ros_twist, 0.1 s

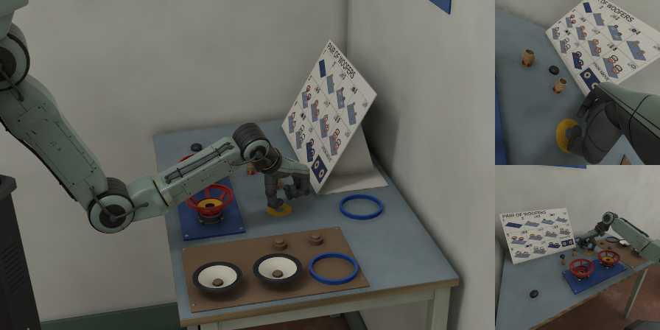R 544 -390 7, 2 -1 -100, 94 -35 3, 8, tips 22 37 128, 24 77 131, 8 52 90, -13 49 80. Base. Camera -947 -1022 999, 79 39 -48, 42 -91 -5

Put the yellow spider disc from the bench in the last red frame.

twist: {linear: {x: -0.002, y: -0.005, z: -0.015}, angular: {x: 0.00, y: 0.00, z: -0.09}}
gripper: {position: 0.008}
thumb: {thumb_x: 0.000, thumb_y: 0.000, thumb_z: 0.000}
index: {index_x: 0.000, index_y: 0.000, index_z: 0.000}
middle: {middle_x: 0.000, middle_y: 0.000, middle_z: 0.000}
ring: {ring_x: 0.000, ring_y: 0.000, ring_z: 0.000}
cmd_vel: {linear: {x: 0.000, y: 0.000}, angular: {z: 0.00}}
